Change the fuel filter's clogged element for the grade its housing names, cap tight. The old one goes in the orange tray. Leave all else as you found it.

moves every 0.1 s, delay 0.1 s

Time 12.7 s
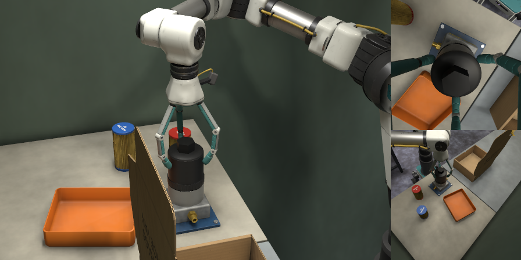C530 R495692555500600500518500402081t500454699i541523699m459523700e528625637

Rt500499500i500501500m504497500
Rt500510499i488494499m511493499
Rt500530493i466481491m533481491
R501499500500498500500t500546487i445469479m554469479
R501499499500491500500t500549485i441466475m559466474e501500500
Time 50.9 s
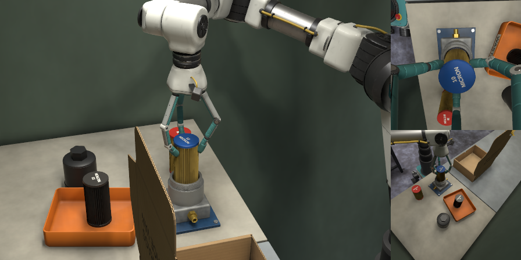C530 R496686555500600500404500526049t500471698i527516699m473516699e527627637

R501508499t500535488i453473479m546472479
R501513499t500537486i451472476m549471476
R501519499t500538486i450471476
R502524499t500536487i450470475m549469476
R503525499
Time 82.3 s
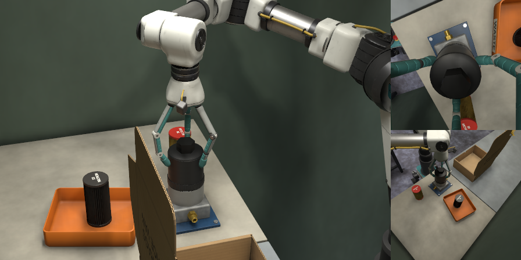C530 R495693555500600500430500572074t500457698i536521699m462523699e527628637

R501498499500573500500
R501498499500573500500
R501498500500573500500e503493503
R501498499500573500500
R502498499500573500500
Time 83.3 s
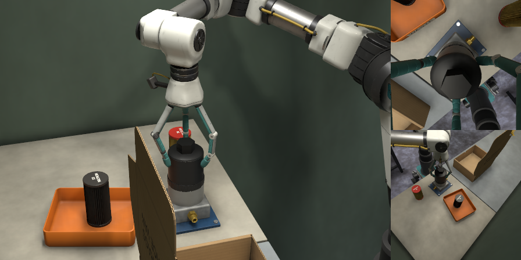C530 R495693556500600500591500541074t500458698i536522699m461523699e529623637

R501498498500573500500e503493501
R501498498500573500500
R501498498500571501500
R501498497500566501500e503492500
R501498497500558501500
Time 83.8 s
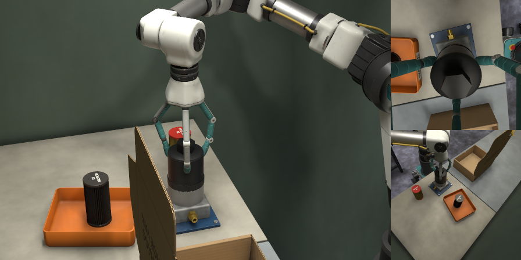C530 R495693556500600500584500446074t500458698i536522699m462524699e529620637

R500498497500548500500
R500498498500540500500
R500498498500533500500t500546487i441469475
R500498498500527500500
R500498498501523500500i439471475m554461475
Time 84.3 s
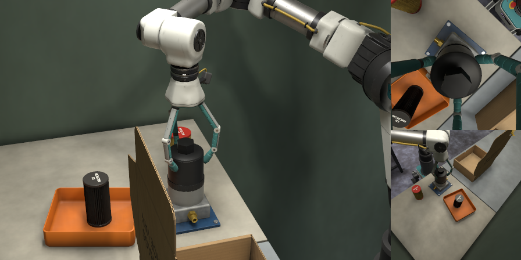C530 R495693556500600500538499407074t500457698i538520699m464525699e530618637

R501498498501519500500i437474475m552459475
R502498499500514500500i434477474m548458476
Ri431481474m545455476
Ri430483474m544453476
Ri429484474m544451476
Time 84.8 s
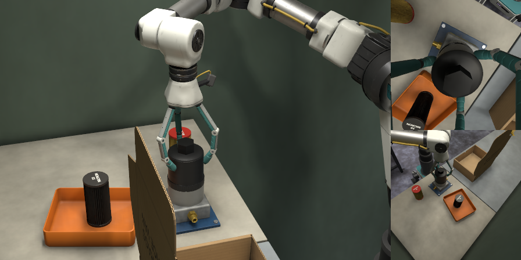C530 R494694555501600500522500402074t500458698i543515699m469528698e530617636

Rt501546487i429485474m543450476
Rt501546487i428487473m543449475
R503498499500504501500t500524495i460490491m527474491
R503498499500502501500t500500499i500499500m501500500
R503498499500501501500t500499500i501500500m499500500
Rt500499500i501501500m498500500
R502495499t500499500i501502500m499500500e502496500
R501490499t500499500i502502500m499500500
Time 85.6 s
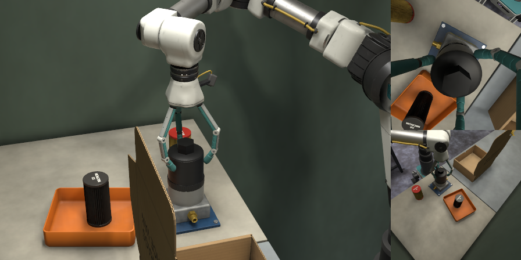C530 R495693555500600500522500403080t500454698i545515699m466530699e530617637

R501479499500500500500t500493501i505507500m490501500
R501465500t500485501i508512500m483502500
R501454499i507512500m484502500
R501447499i503507500
R502451499i501503500m496500500
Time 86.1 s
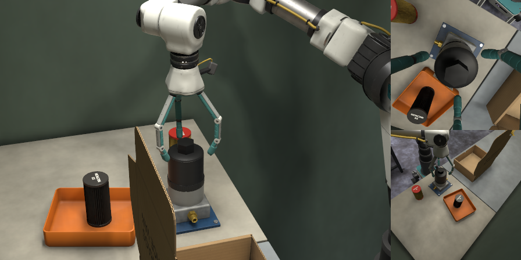C530 R494682555500600499522499402108t500439699i553528699m449532699e532612636

R501460499
R502474499i500501500
hold
Rm500499500
hold
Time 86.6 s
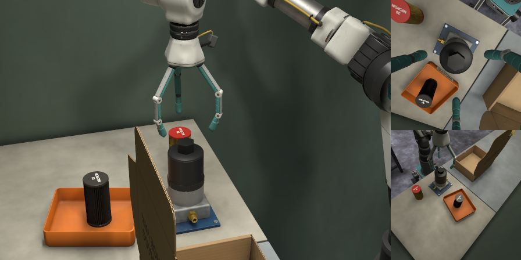C530 R495670555500600500522500402110t500438699i553530699m447531699e533608635

hold
hold
hold
hold
hold
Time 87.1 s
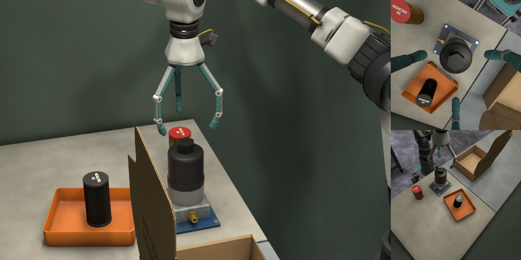C530 R495670555500600500522500403110t500438699i553530699m447531699e533608635

hold
hold
hold
hold
hold
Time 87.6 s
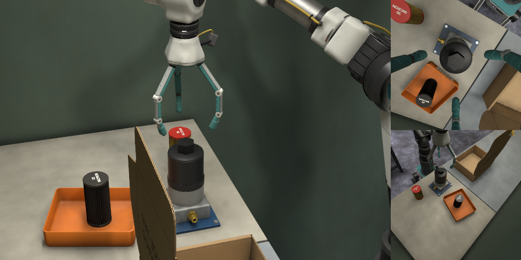C530 R495670555500600500522500402110t500438699i553530699m447531699e533608635

done
